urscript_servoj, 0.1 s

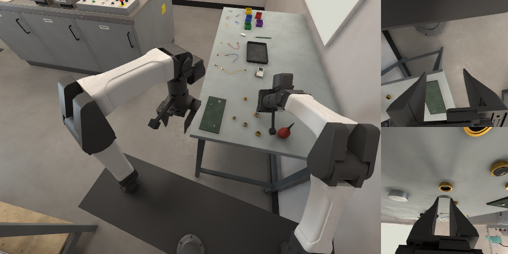R joints 18 42 73 26 90 0, 593 -121 891, 60 21 -78, -32 95 0, 23. L joints 23 5 89 87 88 21, 278 186 1020, -4 -2 -100, 3 100 -2, 75. Camera 19 25 1493, 50 20 -84, 36 -93 0
servoj([0.3222, 0.7252, 1.2812, 0.4528, 1.5652, 0.0004]) # right
rq_move(177) # right
servoj([0.3936, 0.0896, 1.5620, 1.5160, 1.5393, 0.3662]) # left
rq_move(0) # left

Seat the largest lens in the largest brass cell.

servoj([0.3224, 0.7258, 1.2917, 0.4414, 1.5664, 0.0030]) # right
rq_move(186) # right
